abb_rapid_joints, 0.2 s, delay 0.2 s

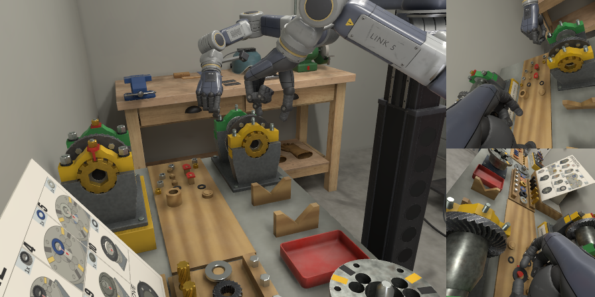R joints 60 92 -96 100 113 -51 -39, 461 -159 178, 2 1 -100, 34 94 1, 9, tips 18 30 107, 18 63 109, 7 44 65, -10 43 57, -22 41 52. L joints 63 81 -62 104 100 -85 -19, 438 200 290, 0 0 -100, -50 86 0, 28, tips 15 -17 124, 15 -76 125, 6 -44 74, -10 -40 66, -21 -39 60. Torso joints 635. Base. Camera 720 835 505, -25 -89 -39, -96 29 -5
T_ROB_R: MoveAbsJ [59.8,91.8,-96.3,99.9,113.0,-51.4,-39.2], vmax, fine, tool0;
T_ROB_R: g_MoveTo 9.1;
T_ROB_R: Set_thumb [17.6,29.6,106.6];
T_ROB_R: Set_index [18.0,63.1,108.7];
T_ROB_R: Set_middle [6.5,44.3,64.7];
T_ROB_R: Set_ring [-10.1,42.7,57.3];
T_ROB_R: Set_little [-21.6,40.7,52.3];
T_ROB_L: MoveAbsJ [63.1,80.9,-61.8,103.9,100.3,-84.8,-19.2], vmax, fine, tool0;
T_ROB_L: g_MoveTo 27.8;
T_ROB_L: Set_thumb [15.4,-17.3,124.1];
T_ROB_L: Set_index [15.1,-76.4,125.4];
T_ROB_L: Set_middle [6.2,-43.8,74.4];
T_ROB_L: Set_ring [-9.7,-40.1,66.0];
T_ROB_L: Set_little [-21.2,-39.1,59.6];
Set_torso [634.7];
Set_base [0.0,0.0,0.0];

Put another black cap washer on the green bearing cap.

T_ROB_R: MoveAbsJ [71.6,92.6,-88.6,108.6,123.2,-67.1,-55.9], vmax, fine, tool0;
T_ROB_R: g_MoveTo 0.0;
T_ROB_R: Set_thumb [17.2,31.9,104.7];
T_ROB_R: Set_index [18.7,58.0,106.7];
T_ROB_R: Set_ring [-10.2,43.0,57.1];
T_ROB_R: Set_little [-20.8,39.8,52.9];
T_ROB_L: MoveAbsJ [62.9,81.2,-61.6,103.7,100.4,-84.9,-19.1], vmax, fine, tool0;
T_ROB_L: g_MoveTo 27.4;
T_ROB_L: Set_index [15.2,-75.9,125.2];
T_ROB_L: Set_middle [6.2,-43.9,74.3];
T_ROB_L: Set_little [-20.6,-39.3,59.6];
Set_torso [633.1];
